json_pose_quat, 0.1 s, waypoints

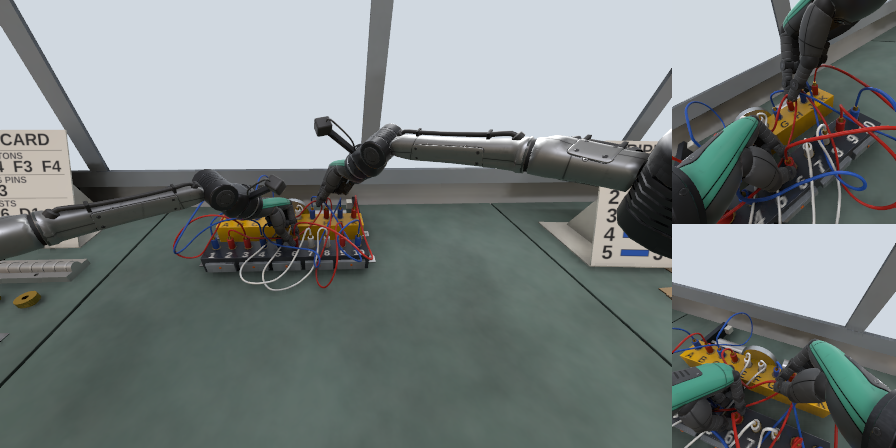R 696 8 142, 0 50 -87, 100 0 0, 0, tips 16 41 125, 18 51 126, 7 45 63, -10 43 56, -22 42 51. L 650 72 68, -5 -36 -93, -97 26 -4, 5, tips 14 -28 125, 17 -50 125, 7 -45 63, -10 -43 56, -22 -42 51. Base. Camera 191 -4 429, 81 -4 -58, -4 -100 1
{"right": {"position": [0.696, 0.008, 0.142], "rotation": [0.181, -0.683, -0.684, -0.182], "gripper": 0.000, "thumb": [0.016, 0.041, 0.125], "index": [0.018, 0.051, 0.126], "middle": [0.007, 0.045, 0.063], "ring": [-0.010, 0.043, 0.056], "little": [-0.022, 0.042, 0.051]}, "left": {"position": [0.650, 0.072, 0.068], "rotation": [0.131, 0.596, -0.782, 0.128], "gripper": 0.005, "thumb": [0.014, -0.028, 0.125], "index": [0.017, -0.050, 0.125], "middle": [0.007, -0.045, 0.063], "ring": [-0.010, -0.043, 0.056], "little": [-0.022, -0.042, 0.051]}, "base": [0.000, 0.000, 0.000]}

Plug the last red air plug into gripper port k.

{"right": {"position": [0.697, 0.008, 0.141], "rotation": [0.184, -0.682, -0.684, -0.184], "gripper": 0.014, "thumb": [0.015, 0.024, 0.124], "index": [0.015, 0.069, 0.126], "middle": [0.007, 0.045, 0.072], "ring": [-0.010, 0.040, 0.063], "little": [-0.021, 0.040, 0.057]}, "left": {"position": [0.650, 0.072, 0.065], "rotation": [0.125, 0.595, -0.784, 0.125], "gripper": 0.012, "thumb": [0.015, -0.024, 0.124], "index": [0.017, -0.070, 0.126], "middle": [0.007, -0.042, 0.072], "ring": [-0.010, -0.041, 0.065], "little": [-0.022, -0.040, 0.056]}}
